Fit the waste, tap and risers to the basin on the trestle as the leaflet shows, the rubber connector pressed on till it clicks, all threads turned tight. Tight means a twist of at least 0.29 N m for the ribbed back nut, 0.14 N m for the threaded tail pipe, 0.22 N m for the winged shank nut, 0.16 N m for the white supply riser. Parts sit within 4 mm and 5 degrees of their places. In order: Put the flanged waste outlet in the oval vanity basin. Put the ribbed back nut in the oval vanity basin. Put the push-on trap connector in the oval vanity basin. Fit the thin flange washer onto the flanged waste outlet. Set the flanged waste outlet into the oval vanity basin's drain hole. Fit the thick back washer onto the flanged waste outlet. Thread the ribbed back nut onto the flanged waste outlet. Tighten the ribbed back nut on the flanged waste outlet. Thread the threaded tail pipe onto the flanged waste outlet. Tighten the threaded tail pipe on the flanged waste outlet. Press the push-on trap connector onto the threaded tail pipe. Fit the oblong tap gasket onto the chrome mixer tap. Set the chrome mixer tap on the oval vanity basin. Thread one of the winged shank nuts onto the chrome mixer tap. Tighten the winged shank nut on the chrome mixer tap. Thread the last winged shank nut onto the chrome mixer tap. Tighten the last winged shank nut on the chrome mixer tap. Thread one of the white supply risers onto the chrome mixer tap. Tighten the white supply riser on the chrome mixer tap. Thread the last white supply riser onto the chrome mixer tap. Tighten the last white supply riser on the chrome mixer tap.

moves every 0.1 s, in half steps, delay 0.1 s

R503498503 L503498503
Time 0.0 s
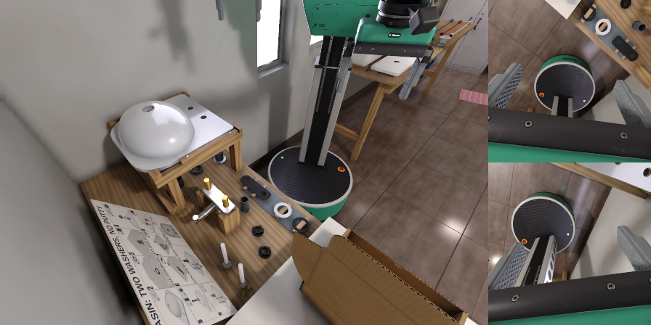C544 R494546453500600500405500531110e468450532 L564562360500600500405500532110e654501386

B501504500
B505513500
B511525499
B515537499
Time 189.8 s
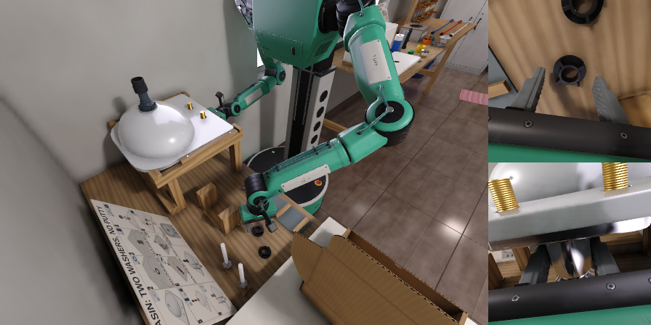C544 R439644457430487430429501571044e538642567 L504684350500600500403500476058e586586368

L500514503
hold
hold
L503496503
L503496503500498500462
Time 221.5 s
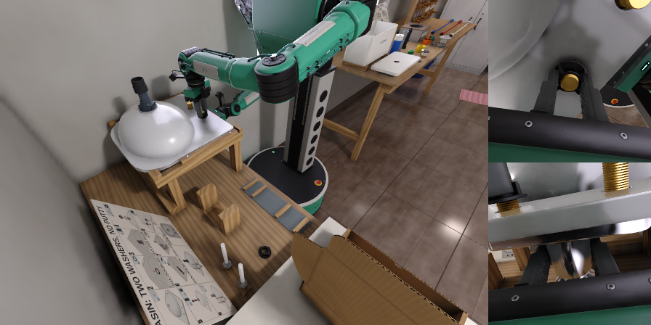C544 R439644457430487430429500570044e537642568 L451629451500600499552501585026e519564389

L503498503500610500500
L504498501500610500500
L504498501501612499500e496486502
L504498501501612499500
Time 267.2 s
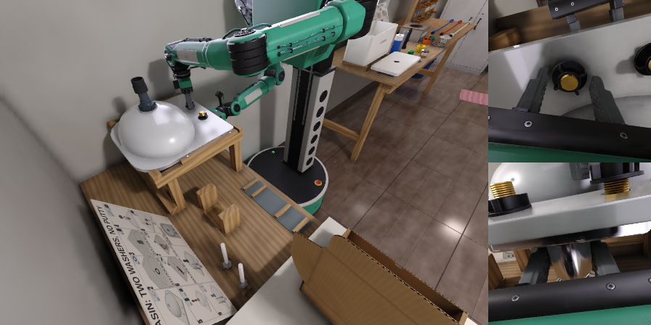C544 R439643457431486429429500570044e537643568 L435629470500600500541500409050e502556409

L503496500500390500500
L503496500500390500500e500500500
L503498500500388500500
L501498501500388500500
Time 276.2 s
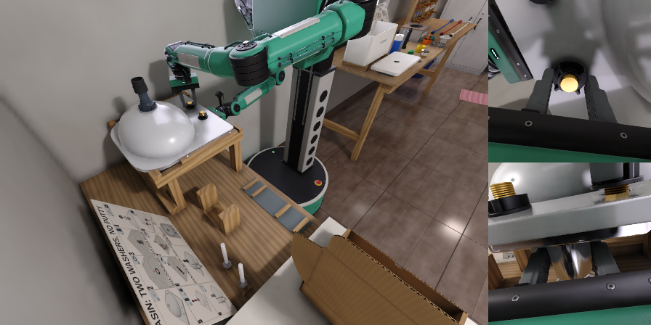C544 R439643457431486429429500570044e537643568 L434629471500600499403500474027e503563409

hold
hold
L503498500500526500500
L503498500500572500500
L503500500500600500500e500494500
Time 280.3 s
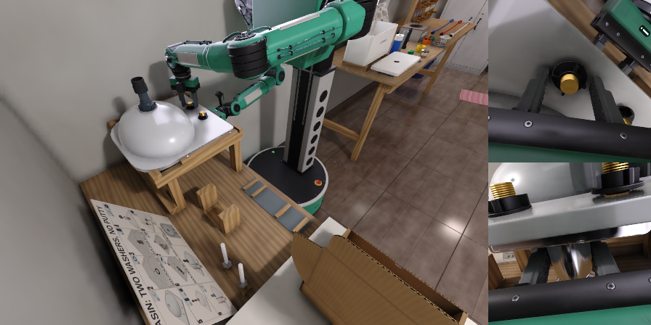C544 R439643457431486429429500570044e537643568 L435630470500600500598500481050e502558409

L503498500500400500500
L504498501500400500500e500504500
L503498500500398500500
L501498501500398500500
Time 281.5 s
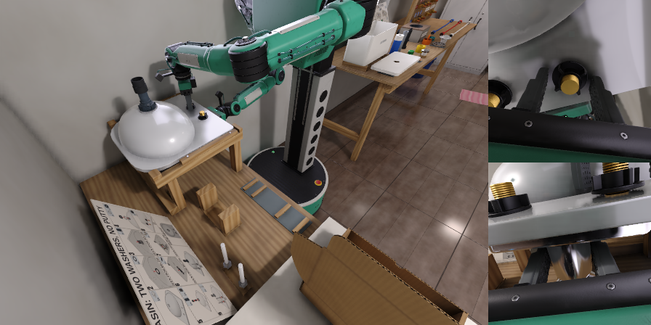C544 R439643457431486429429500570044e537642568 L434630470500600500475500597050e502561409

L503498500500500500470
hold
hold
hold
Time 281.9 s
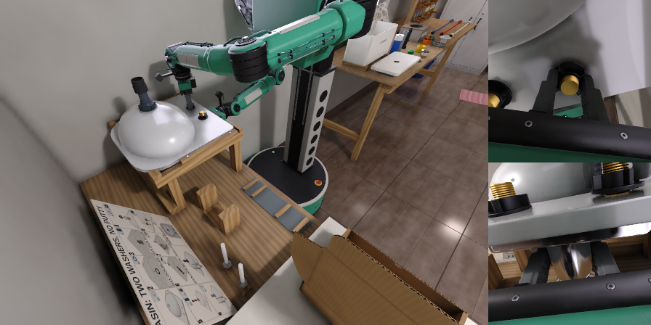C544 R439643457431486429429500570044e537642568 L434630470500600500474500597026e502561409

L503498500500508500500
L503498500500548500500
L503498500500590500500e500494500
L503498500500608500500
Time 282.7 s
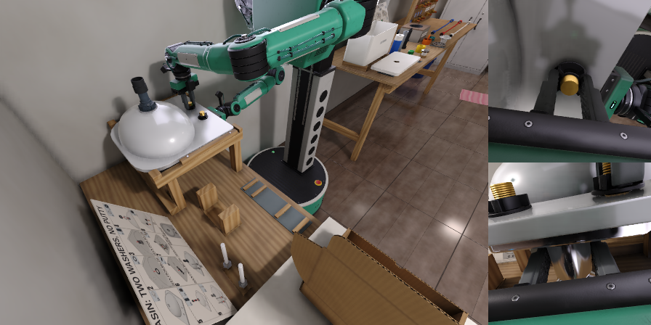C544 R439643457431486429429500570044e537642568 L434631471500600500568500573026e502559409

L503498500500612500500e501496499
L503498500500612500500
L503498500500612500500e499494501
L503498500500610500500
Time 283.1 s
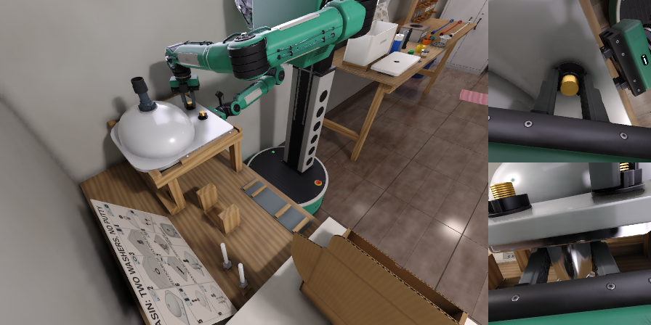C544 R439643457431486429429500570044e537642568 L435631471500600500600500496026e502559409

L503498500500610500500e501496499
L501498499500612500500
L501498499500612500500e500498500
L501498499500610500500
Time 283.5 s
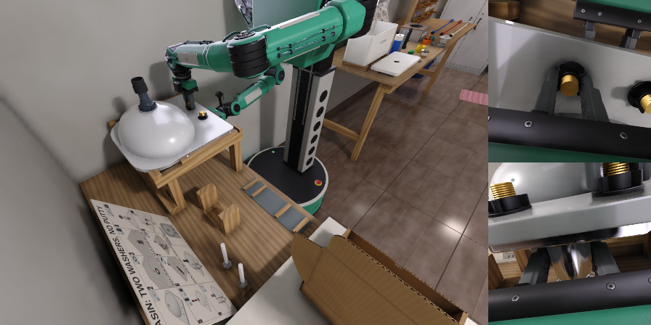C544 R439643457431486429429500570044e537642568 L435631471500600500562500422026e502558409

L503498500500602500500e500496500
L503498500500564500500
L503498500500524500500
hold
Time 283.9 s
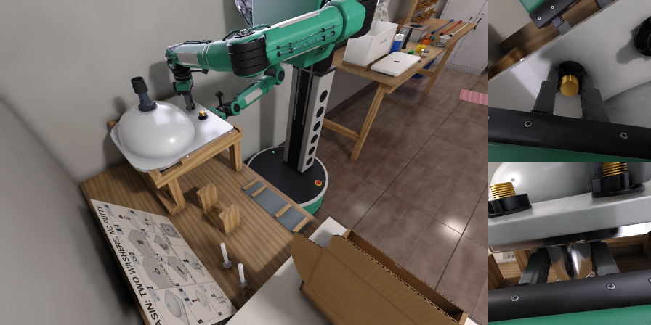C544 R439643457431486429429500570044e537642568 L435631470500600500500500400027e502557409

hold
R501496501500502500522 L503498500500506500514
hold
hold
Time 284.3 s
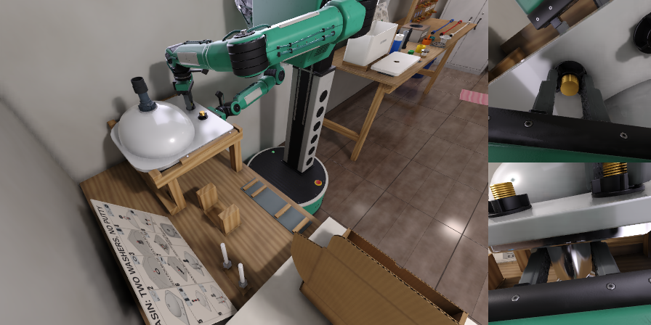C544 R439643457430486430429500570054e537642568 L435631470500600500498500400039e502557409

hold
R507502504 L503492500
R526504522 L504460496500496500500
R550508543 L511428485499484501500
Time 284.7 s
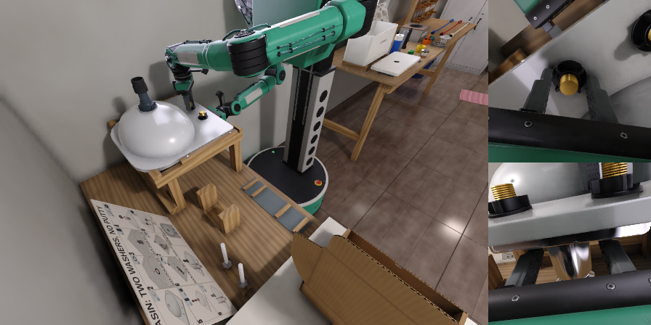C544 R440643458430486430429500571066e538642568 L435630470500600500497500400041e502557409

R568510559e521484530 L525430455500450503500e529456453
R576512565e543466572 L541452423500416503500e547464431
R578512566e541456576 L546468406499402501500e558476425
R575512566e538452571 L544478405499400501500e561482431
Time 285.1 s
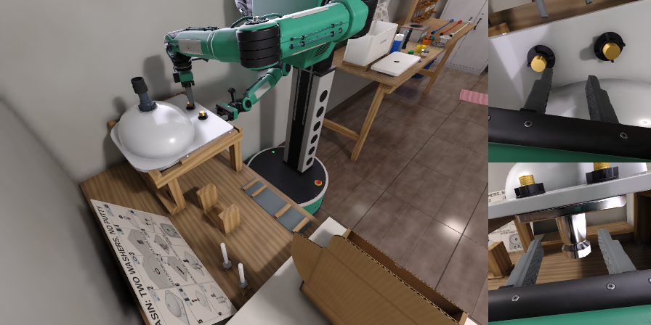C544 R454646471430486430429500571066e547636581 L441616458498600499542500409041e508548399

R572514563e534454564 L543486406499400501500e561486437
R568512559e529456557 L543488403499400501500e563488441
R557512550e522462547 L539496398497400500500e563492446
R546508539499498501500e516470533 L536504392499402499500e562498453
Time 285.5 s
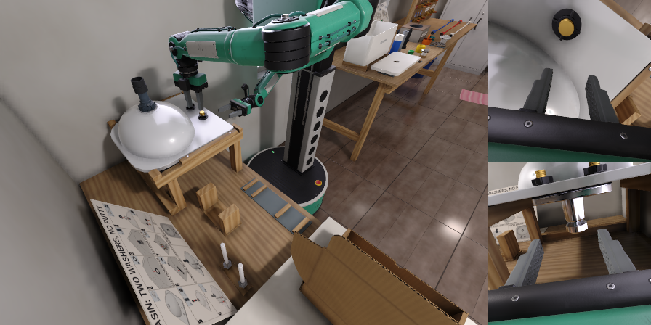C544 R470650485430487430429500571066e555625596 L450614436498600497594501465041e522545384

R525504520e508484518 L529510388499404499500e560504458
Re502496504 L525516387499406499500e556508462
L522524387499410499500e554512468
R500498503 L519528387500414500500e546518474
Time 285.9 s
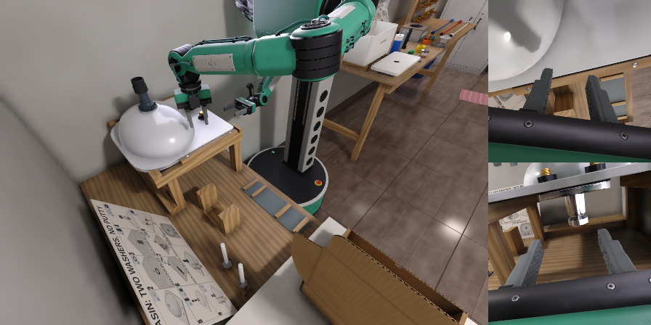C544 R474651489430486430429500570066e557621601 L456617411501600496593500537041e536545375

L517530390500416500500e543518477
L514532390499418501500
L517534390499418501500
L521532392500416500500
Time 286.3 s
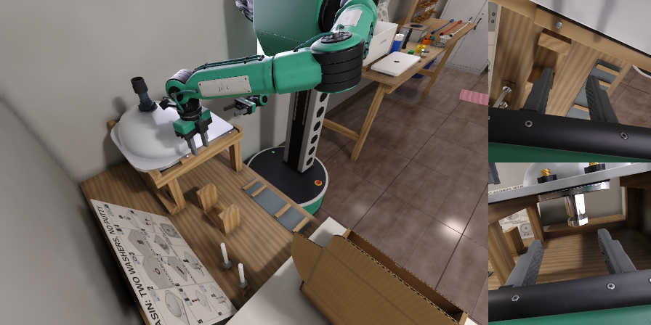C544 R474650489430486430429500570066e557621601 L460624386503600498551500586041e546549369

L524528391499414501500e529518489
L528528390499410501500e528514490
L529524391499410501500e522514493
L534524392499408501500e520516493
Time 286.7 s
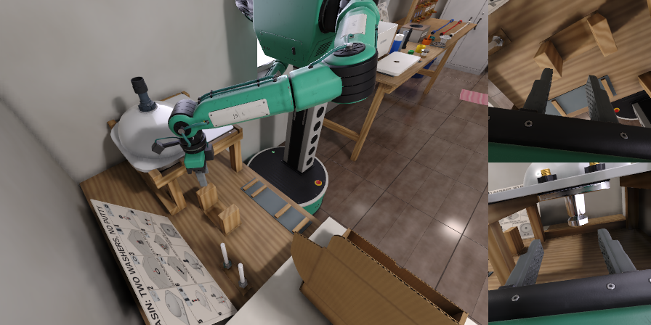C544 R474650489430486430429500570066e557621601 L465631361503600501485500599041e553554367

L538524394497406503500e522518493
L541522394497404503500e518518495
L541522396496406502500e508516500
L538526405497412500500e494520503
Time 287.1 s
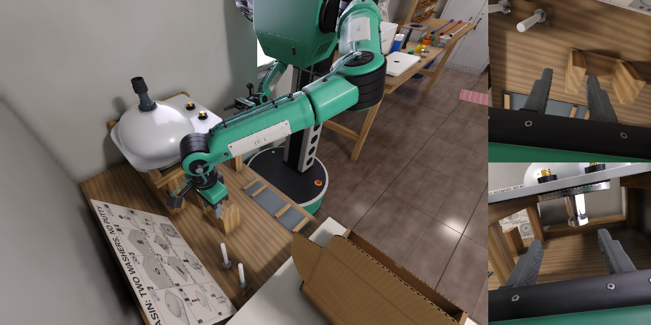C544 R474650489430486430429500570066e557621601 L474637336501600501422500563041e558557365

L531530422497428500500
L522530444496448502500
L512516473496472502500
hold
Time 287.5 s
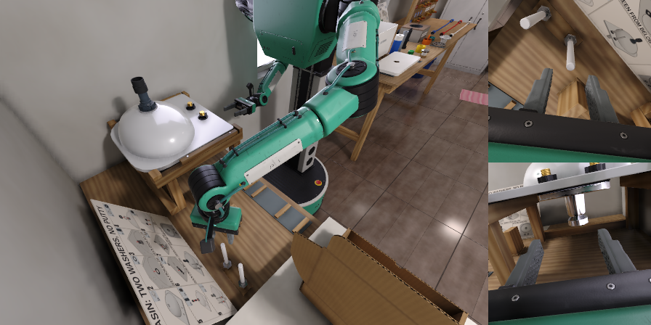C544 R474650489430486430429500570066e557621601 L480644320500600500402500519041e557562366

L500498503500500500500
hold
hold
hold
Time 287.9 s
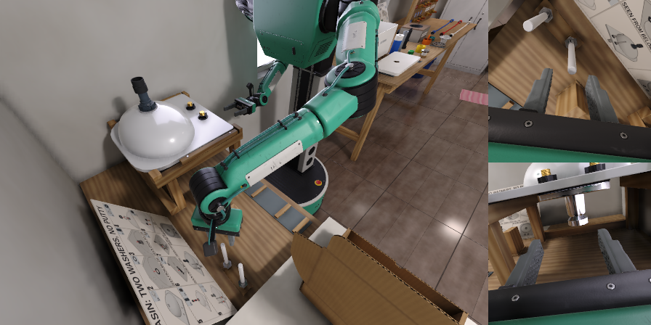C544 R474650489430486430429500570066e557621601 L480644320500600500402500517041e557563367

hold
R500500503 L499496504
R499502504 L497496506
hold
L500496503
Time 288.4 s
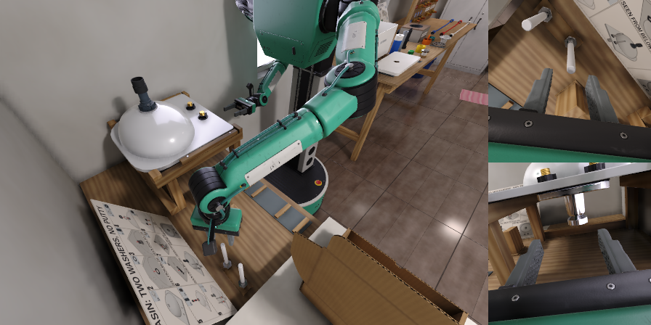C544 R474651489430486430429500570066e557621601 L480644320500600500402500518041e556563367

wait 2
L500514503500500500495
L499534501
L499546501
L499550504
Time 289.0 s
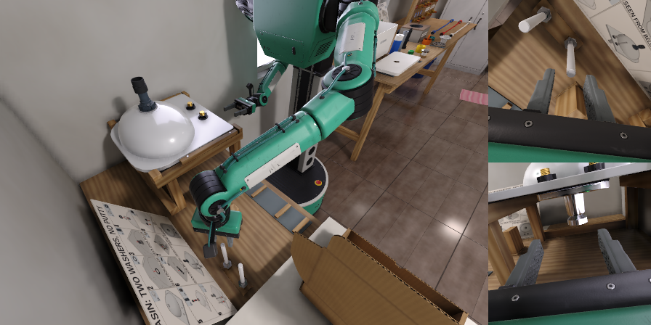C544 R474651489430486430429500570066e557621601 L480648320500600500402500518036e555565367

L500550503
L500548503
L500540503
L500528503
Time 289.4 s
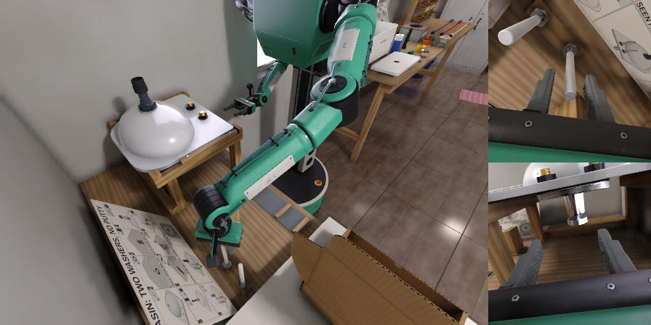C544 R474651489430486430429500570066e557621601 L479660320500600501402500518036e551573371

L500514503
L501502501
hold
hold
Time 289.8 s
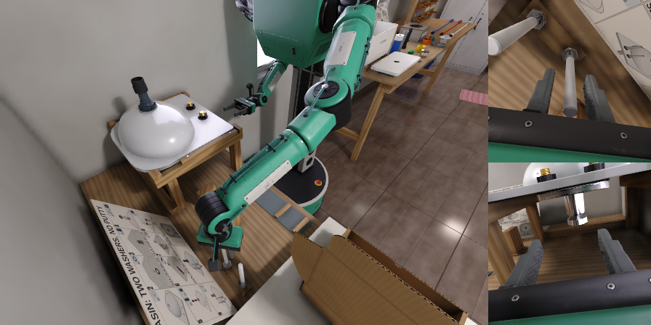C544 R474651489430486430429500570066e557621601 L480664320500600500402500518036e549575372

L500496503500500500464
hold
hold
hold
L500492506
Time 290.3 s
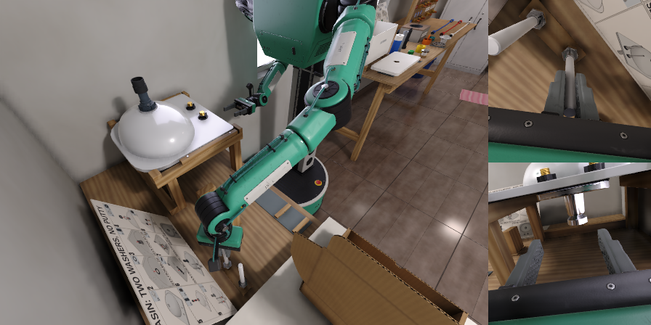C544 R474651489430486430429500570066e557621601 L479664320500600501402500518011e549575372

L495464517497498500500e515470484
L492436533497496500500e530448473
L483420560501492501500
L478420575500488500500
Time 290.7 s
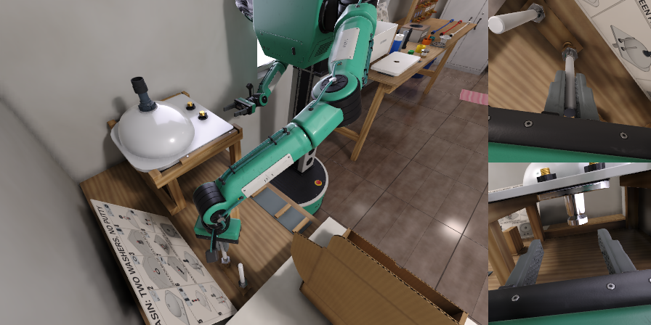C544 R474651489430486430429500570066e557621601 L478657323500600499401500516011e553569369

L474422582500488500500
L474424585500488500500
L473424586500488500500e497456494
L473424586500488500500e496454499
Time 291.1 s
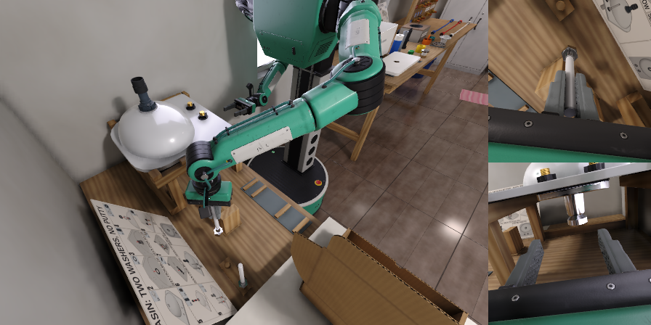C544 R474651489430486430429500570066e557621601 L473641340499600498400499507011e559559365

L474424587501488499500e490458502
L474428587501488499500
L474432590500486500500
L477432590500486500500
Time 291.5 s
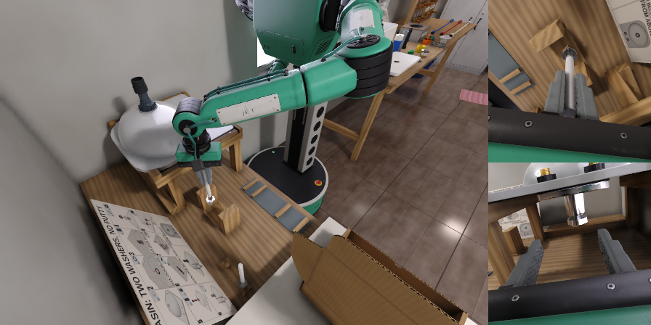C544 R474651489430486430429500570066e556620601 L467625359500600498400500498011e557549365

L479434594500486500500
L479436597501486499500e472464513
L480442599501486499500e467464516
L482444600501486499500e465470517
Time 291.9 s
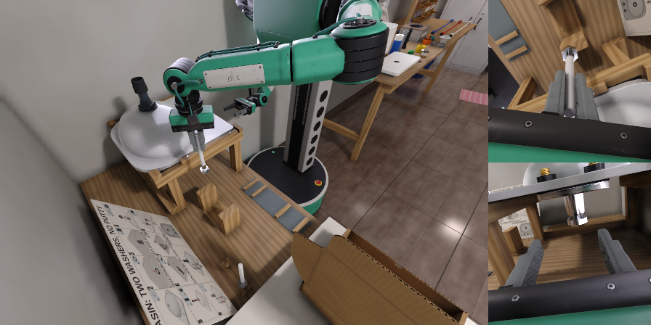C544 R474651489430486430429500570066e557620601 L462610380500600497401500487011e552542367

L482448603503486500500e460472520
R501498501 L479454603501486501500
L478460604501486501500
L475464607503488500500
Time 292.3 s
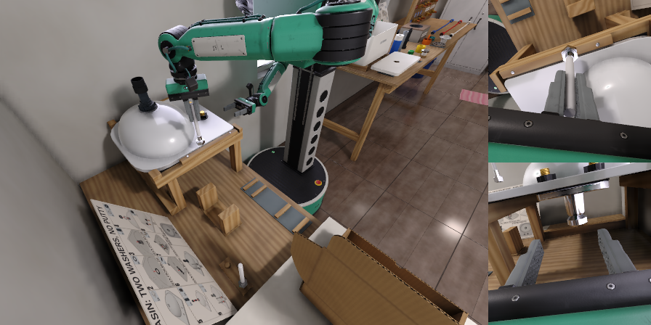C544 R474651489430486430429500570066e557621601 L458600399500600498403500477011e544535371

L474472609501490499500e439480539
L471478609500490500500e438482544
L468484609501490501500e437486548
L466490608501492501500
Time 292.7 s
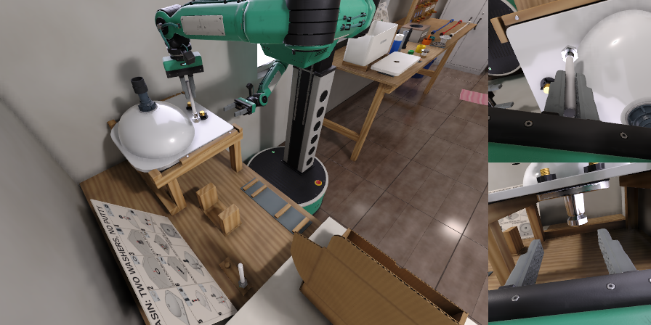C544 R474651489430486430429500570066e557621601 L451593426500600499405500467011e530531380

L465496606500494500500
L462500606500494500500
L465504603501492501500
L469510596501494501500e446502565
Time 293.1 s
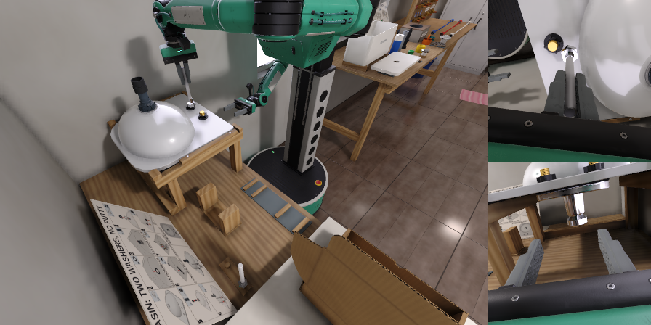C544 R474651489430486430429500570066e557621601 L442592449501600499408500462011e515530393

L475520578500496503500
L483524555500496503500
L493516526
hold
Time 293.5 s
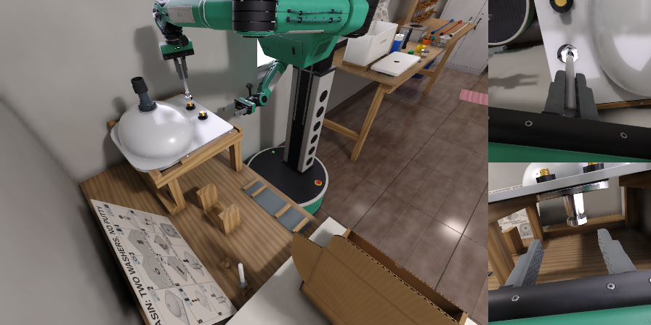C544 R474651489430486430429500570066e557621601 L436597467500600500409500458011e505532406

L503498500500500500500
hold
L503500503
L499510510
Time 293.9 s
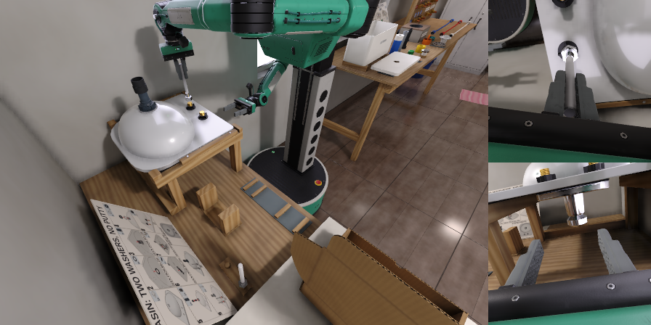C544 R474651489430486430429500570066e557621601 L435597468500600500409500458011e504533407

L498518517
L498518514
L500514508
L503512503
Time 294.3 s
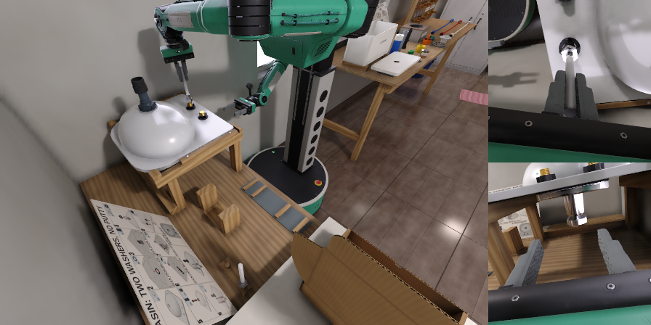C544 R474651489430486430429500570066e557621601 L435601471500600500409500458011e503535409

L504510501
hold
hold
hold
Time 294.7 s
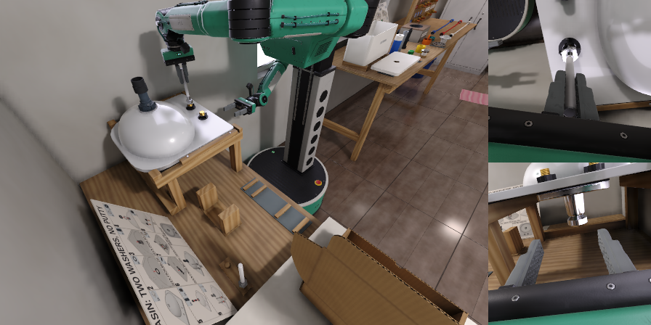C544 R474651489430486430429500570066e557621601 L435603471500600500409500458011e502536409

L501502501500550500500
L501502501500600500500e497512500
L501502501500614500500
L500502503500616500500e499508501
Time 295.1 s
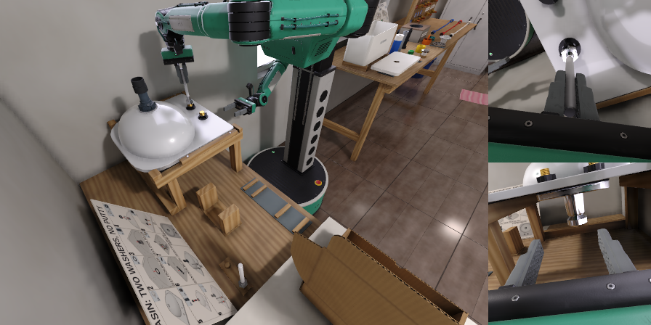C544 R474651489430486430429500570066e557620601 L435603471500600500400500494011e502537408

L503502503500616500500
L503502503500616500500
L501500501500616500500e499514499
L501500501500616500500
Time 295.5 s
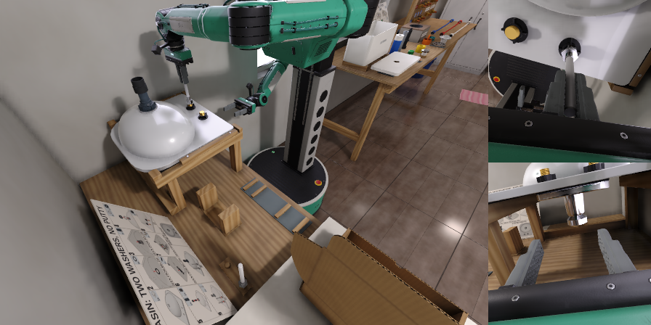C544 R474651489430486430429500570066e557621601 L435603471500600500432500573011e502540408

L501500501500616500500e499506501
L501500501500616500500
L501500501500616500500e500506500
L501500501500616500500
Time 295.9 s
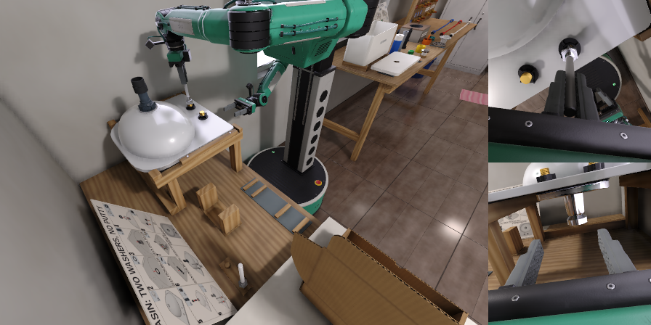C544 R474651489430486430429500570066e557621601 L435603471500600500503500600011e502541408

L501498501500616500500
L501498501500616500500e499504501
L501498501500616500500
L500498503500614500500
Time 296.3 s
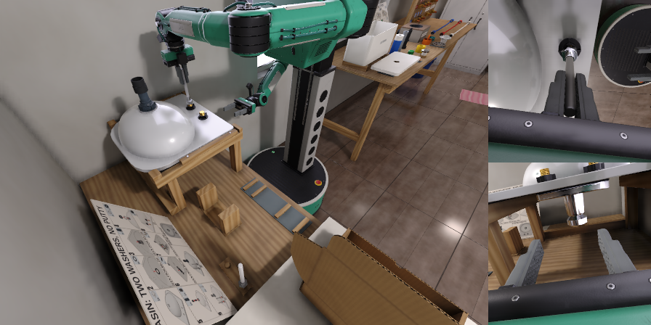C544 R474651489430486430429500570066e557621601 L435603470500600500586500550011e502543407

L500498503500614500500e497506503
L500496503500616500500
L500494503500616500500e499504501
L500494503500616500500
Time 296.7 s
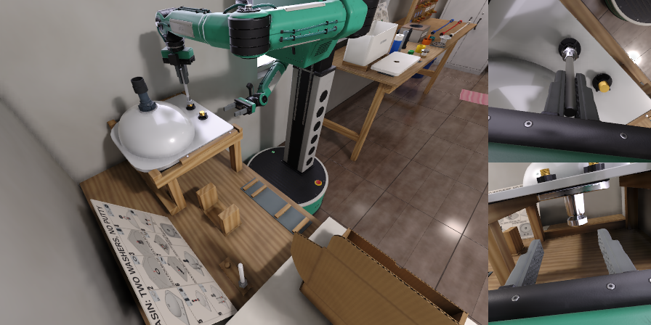C544 R474651489430486430429500570066e557621601 L435603470500600500594500465011e502544407

L500492503500614500500e497500503
Re500504500 L500490503500614500500e499496501
L500490503500616500500e500494503
Re503506500 L500488503500608500500e499500501
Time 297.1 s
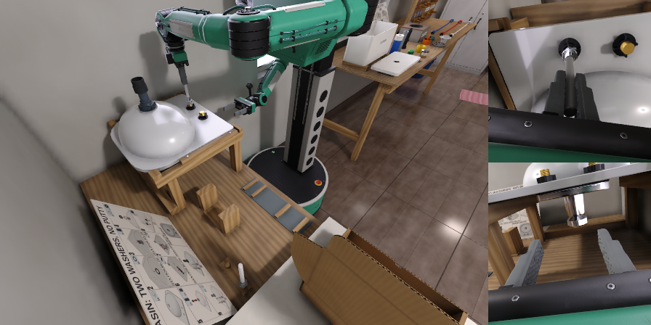C544 R474651489430486430429500570066e557620601 L434603470500600500532500405011e502545407

L500488503500566500500e499500501
L500488503500522500500
L500488503500504500500
hold
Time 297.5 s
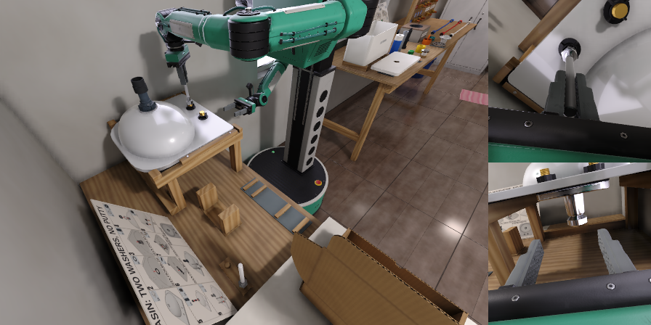C544 R474651489430486430429500570066e557621601 L434603471500600500481500402011e502545407

hold
L500492503500450500510
L500496503500400500500e497500503
Re499500499 L501498501500384500500
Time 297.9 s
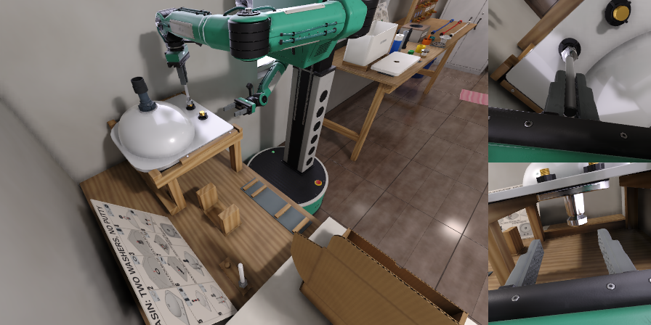C544 R474651489430486430429500570066e557621601 L434603471500600500495500400017e502545407

L503502500500384500500e500496500
L504500498500384500500
L504494498500384500500e497492503
L504500501500384500500
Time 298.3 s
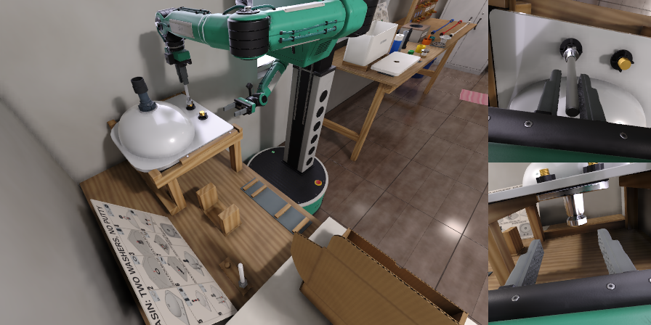C544 R474651489430486430429500570066e557620601 L434603471500600500575500434021e502545407

L503498500500386500500e500496500
L503498500500386500500
L503498500500384500500e500492503
Re501506501 L503498500500384500500
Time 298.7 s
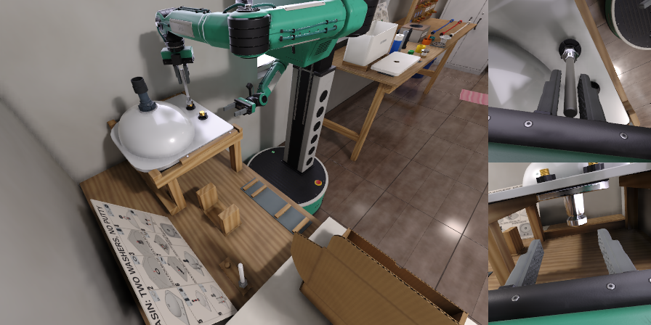C544 R474651489430486430429500570066e557620601 L434603471500600500599500516021e502544407

L503496500500386500500
L501496501500386500500
L503502500500384500500
L503498500500384500500e500498500
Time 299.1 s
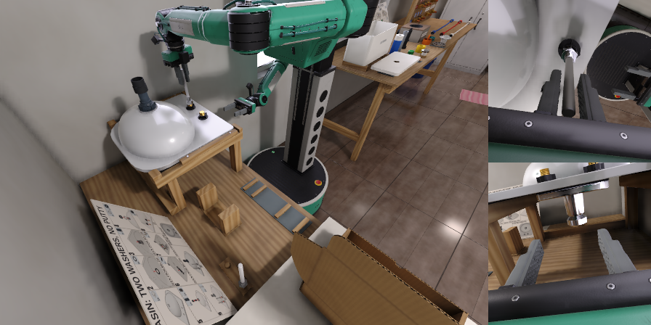C544 R474651489430486430429500570066e557621601 L434603471500600500550500587021e502542408

L503498500500384500500
L503498500500384500500e501488501
L503498500500386500500
L503496500500386500500
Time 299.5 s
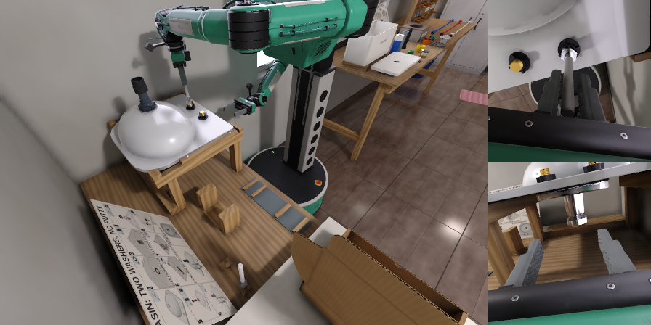C544 R474651489430486430429500570066e557621601 L434604471500600500463500593021e502540408

L503496500500384500500
L503498500500384500500e500492500
L503498500499386501500
L501498501499386501500e501486501
